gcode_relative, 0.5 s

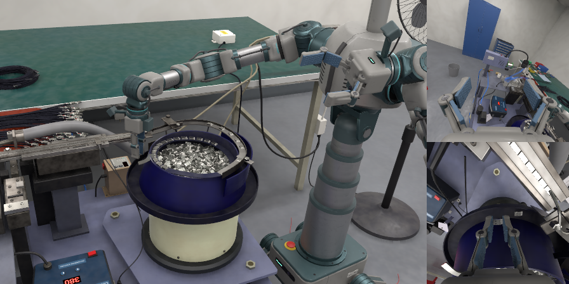R 626 -275 59, 2 1 -100, -77 -64 -2, 18. L 509 313 523, 98 -20 -7, -17 -93 32, 96. Base. Camera 1035 860 815, -44 -74 -51, -87 48 6

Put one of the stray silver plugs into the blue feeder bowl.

T1 G91 G1 X-0.9 Y0.9 Z19.6 A0.0 B0.0 C0.0 S15.2
